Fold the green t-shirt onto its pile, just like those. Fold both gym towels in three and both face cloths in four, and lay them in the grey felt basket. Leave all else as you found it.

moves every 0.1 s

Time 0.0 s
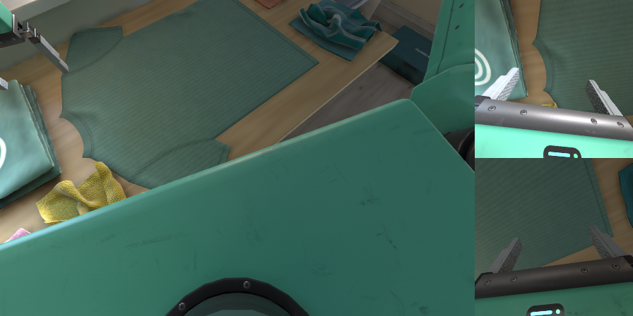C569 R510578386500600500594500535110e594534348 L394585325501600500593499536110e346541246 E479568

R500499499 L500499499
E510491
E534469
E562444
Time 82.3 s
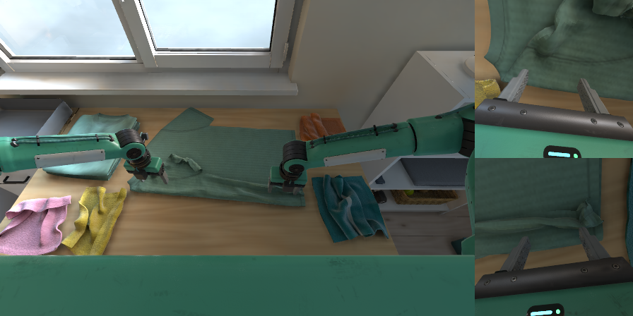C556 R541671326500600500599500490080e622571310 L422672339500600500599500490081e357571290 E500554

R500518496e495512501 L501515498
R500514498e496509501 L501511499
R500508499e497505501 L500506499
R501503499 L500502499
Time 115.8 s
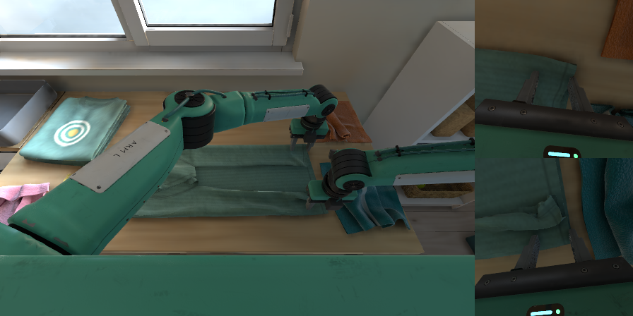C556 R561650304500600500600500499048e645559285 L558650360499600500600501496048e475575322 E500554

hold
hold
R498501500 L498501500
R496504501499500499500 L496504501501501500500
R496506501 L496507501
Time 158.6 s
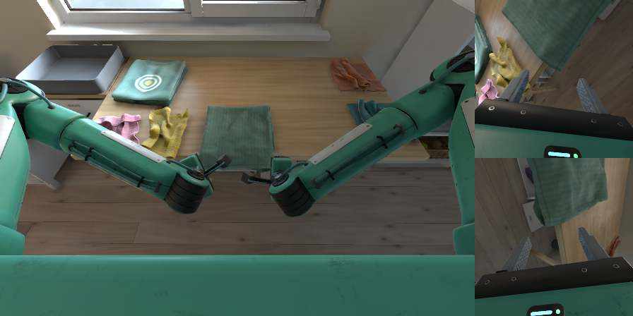C556 R529638331501566575501425566078e604555321 L473636332498569573538568437079e392566321 E500554

R500510501513500500500e496535500 L500509501512508508500
R501510501513500500500e500540496 L500510501512508508500
R501510501513500500503e500538495 L500510501512507508500
R500510501513500500500e499537494 L500511501512506507500e509517501
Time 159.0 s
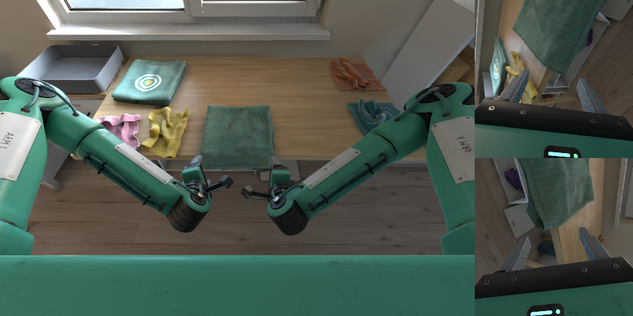C556 R529642332501550586501414550081e603571321 L473641333500554584521582448079e399569324 E500554

R499511500514500500500e499537492 L500511501512506507500e504526497
R499512499514500500500e499537491 L500512501513504507500e504531495
R499512500513500500500e500534489 L500512500515502506500e506534494
R500512500513500500500e500532488 L500513500515501505500e506534493
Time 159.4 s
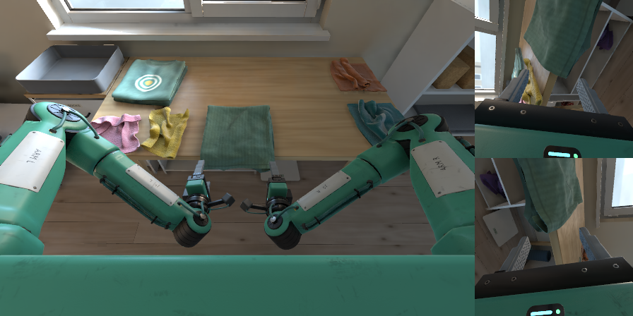C556 R529647333501534594500406534081e603588317 L473646333500537593511592463079e401582322 E500554

R500512500513500500500e500531487 L500514499515502505500e505532491
R499511499512500500500e501529487 L499513499514502505500e502529490
R499509499510500500500e502525487 L499511499512501504500e500526490
R500508499508500500500e502520489 L500510499509501504500e500520491
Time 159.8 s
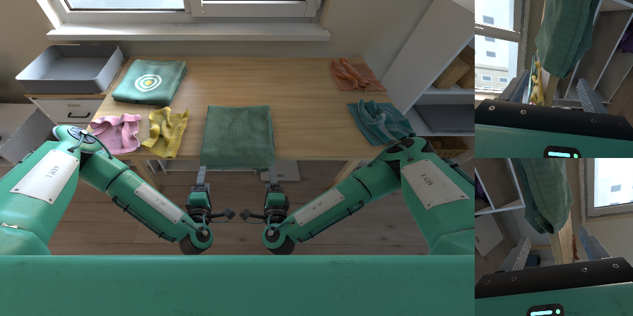C556 R529653333501515599500401515081e603600311 L473652333501516599503599484079e403595318 E500554

R500506499507500500500e501514491 L500508499507501503500e500515493
R500504499505500500500e502511492 L499505500505500502500e499511494
R500503499e503508493 L500503500503500501500e497508494
R500501500501500500500e503504496 L500501499
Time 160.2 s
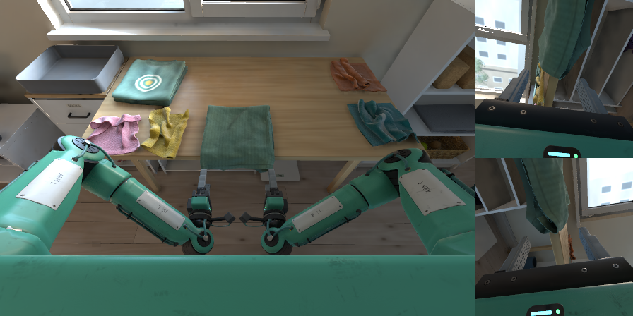C556 R529655333502509600500400509081e604606307 L473655334501509600500600491079e402601315 E500554

hold
hold
hold
R498500501500500500505e501502498 L501500501501500500507e498502498
R495501503500500500520e502505496 L502502504501500500522e496506495
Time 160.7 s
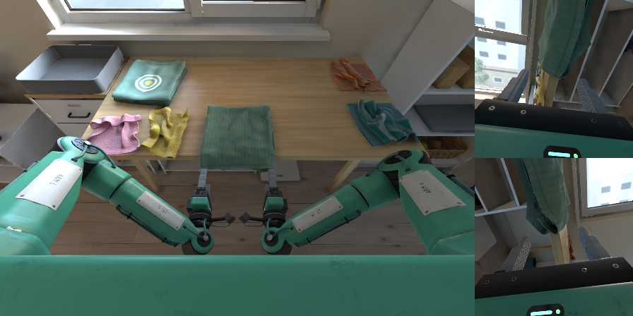C556 R528655333501509600500400509082e604607307 L473655334501509600500600491086e402602314 E500554

R496503507e505507492 L502504508e492508492
R499505512500499500503e509508489 L501505512500500500503e489508490
R500504515e510507489 L500504514e488507490
R501502516e509506491 L500502516e488506490
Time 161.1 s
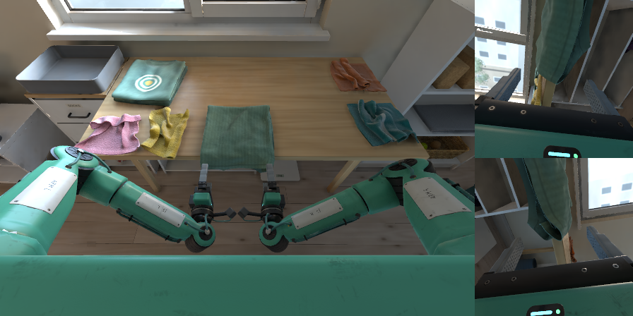C556 R527657338501509600500400509104e607610302 L473657338501508600500600492104e398605310 E500554

R500500518500500500500e505501496 L500500518e488506490
R500500520e501497502 L500499520e489505490
R500500520e499494505 L500499520e491505491
R500499519 L500500519e492505492
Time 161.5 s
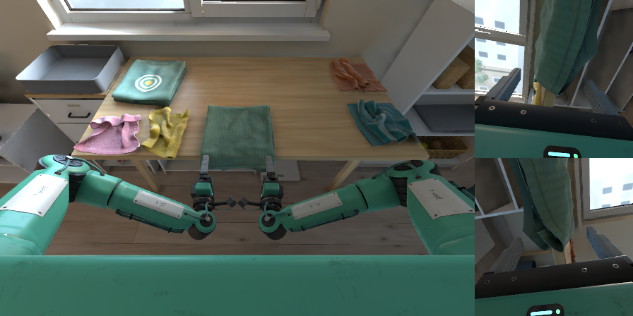C556 R527658346501509600500400509104e608609302 L474658347501509600500600491104e393608306 E500554

R500499515 L500499515e496502496
R501499509500500500494 L500499509500501500494
R500498505 L500497505
R500496503500500500494 L500496503
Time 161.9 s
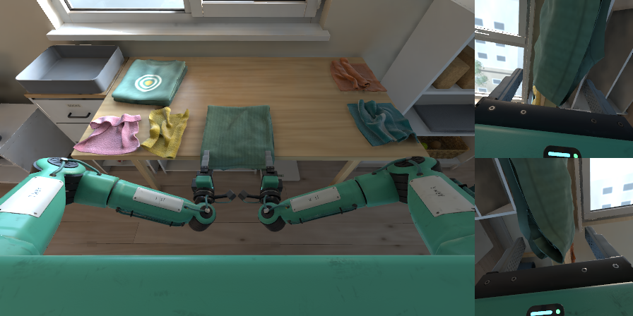C556 R528658352501509600500400509098e608608303 L474657353502509600500600491098e392608305 E500554

R500494502500500500494 L500495502500500500494
R500494501500500500494 L500494501
R500494501500500500494 L500494501501500500494
R500494501500500500494 L500494501
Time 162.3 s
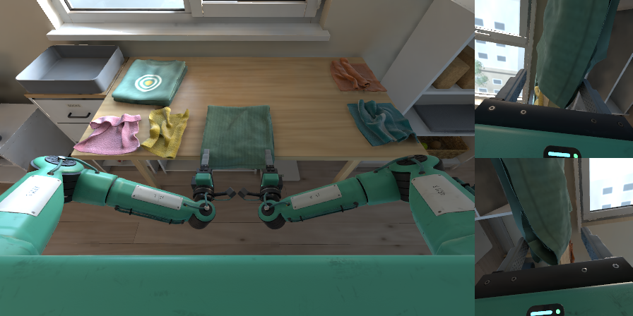C556 R528655353501509600500400509086e609607304 L474655354502508600500600492086e391607306 E500554

R500494500501500500494 L500494500500500500494
R500495499501500500494 L500495499
R500496499500500500494 L500496499500500500494
R500497499500500500494 L500497499
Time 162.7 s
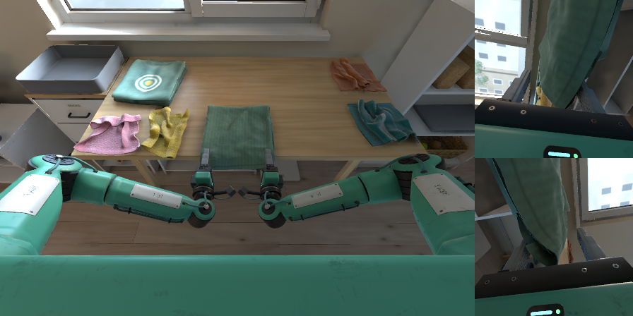C556 R528654354501508600500400508074e609606304 L474654354502508600500600492074e391606306 E500554

R500498499500500500494 L500498499500500500494
R500499499500500500494
R500499499500500500494 L501499499500500500494
R500499499500500500494
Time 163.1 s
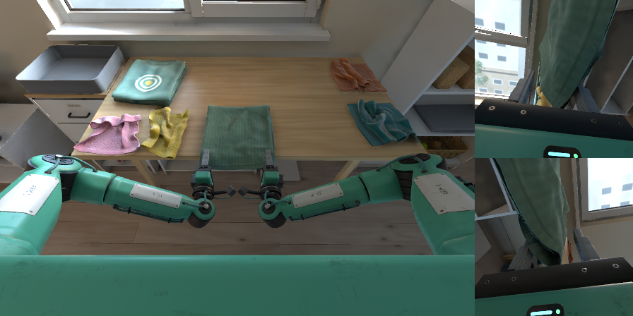C556 R528653354501509600500400509062e609606304 L474653354502509600500600491062e391606306 E500554

R500499499500500500494 L500499499500500500494
R500499499500500500494
R500499499500500500494 L500499499501500500494
R500499499500500500494
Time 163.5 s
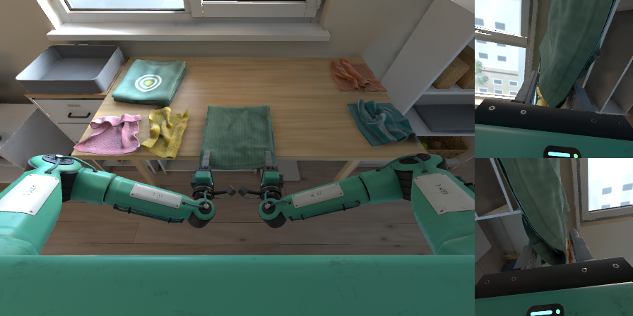C556 R528653354501509600500400509050e609606304 L474653354502508600500600492050e391606306 E500554

R500499500500500500494 L500499499500500500494
R500499500500500500494
R500499499500500500494 L500499500500500500494
R500499499500500500494
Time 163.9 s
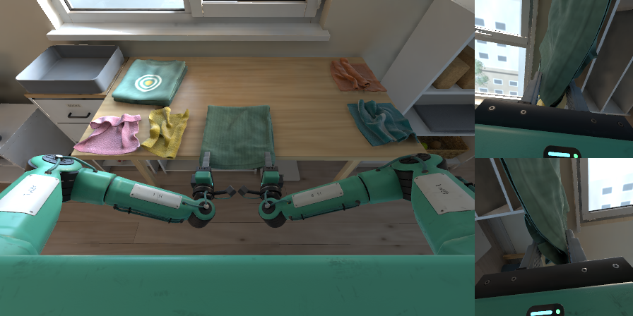C556 R528653354501509600500400509038e609606304 L474653354502508600500600492038e391606306 E500554

R500499499501500500494 L500499500500500500494
R500499499501500500494
R500500499500500500494 L500499500500500500494
R500499499500500500494
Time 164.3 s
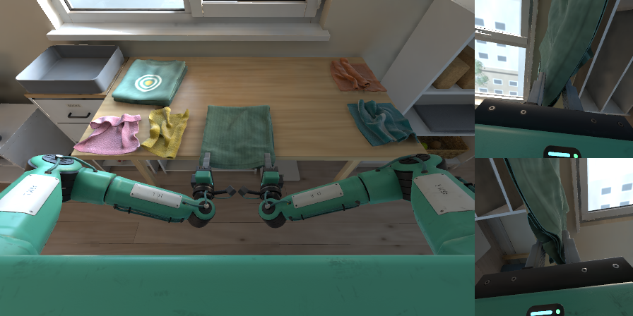C556 R528653354501508600500400508026e609606304 L474653355502508600500600492027e391606306 E500554

R500499499500500500494 L500499499500500500494
R500499499500500500494
R500499499500500500494 L500499499500500500494
R500499499500500500494
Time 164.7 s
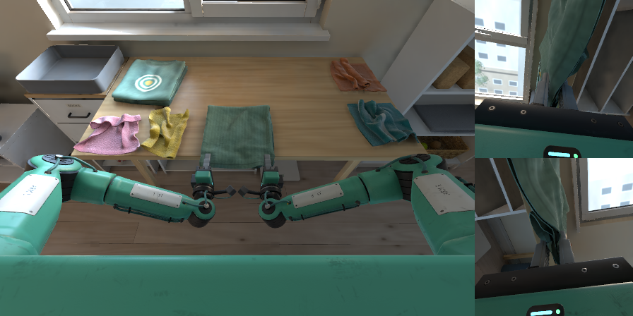C556 R528653354501509600500400509015e609606304 L474653355502509600500600491015e391606306 E500554

L500499499500500500494
R500499500500500500496
L500499499501500500497
R500499499500500500497
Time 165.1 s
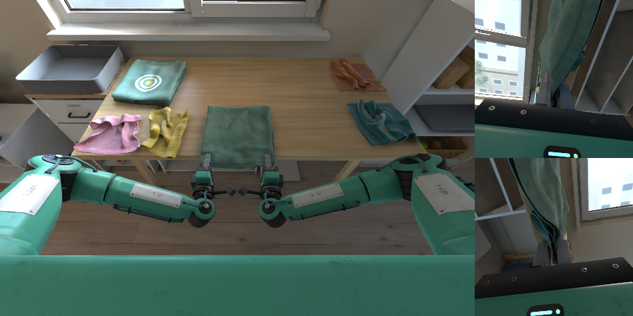C556 R528653354501509600500400509010e609606304 L474653355502509600500600491010e391606306 E500554

hold
R500499499500500500497
L500499500500500500497
hold
R500498499 L500498499499500500497
R500496500499500500500 L500496499499500500504
